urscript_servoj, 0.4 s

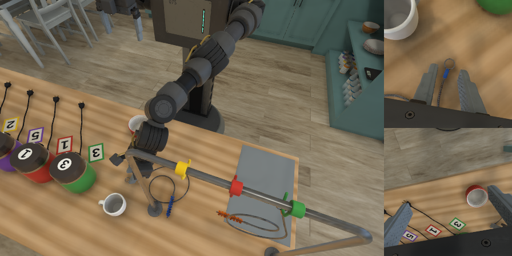R joints 140 14 -103 99 -84 48 172, 444 -107 1175, 0 0 -100, 0 100 0, 110. L joints 94 -7 -139 24 -29 44 -72, 795 53 888, 31 -35 -88, -76 -66 0, 30. Torso joints 660. Camera 978 323 1522, -56 -19 -81, -34 94 2
servoj([2.4464, 0.2416, -1.7923, 1.7204, -1.4610, 0.8384, 3.0009]) # right
rq_move(0) # right
servoj([1.6411, -0.1208, -2.4256, 0.4209, -0.5086, 0.7713, -1.2553]) # left
rq_move(185) # left
set_torso([0.660])

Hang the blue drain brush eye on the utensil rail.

servoj([1.6048, -0.1438, -2.4646, 0.3555, -0.4787, 0.8029, -1.2280]) # left
